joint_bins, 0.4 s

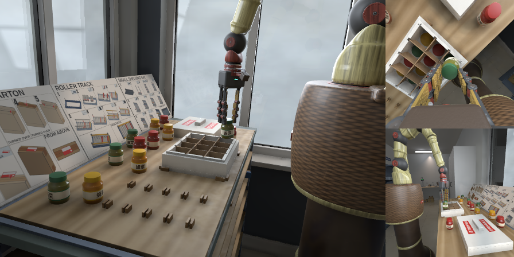R joints 4 11 47 106 0 16 32, 446 -29 168, 0 0 -100, -58 -82 0, 41. Torso joints 416. Base. Camera 102 972 395, 43 -87 -26, -89 -46 6

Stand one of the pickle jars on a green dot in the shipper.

128 141 134 120 128 117 128 60 128 128 128 128
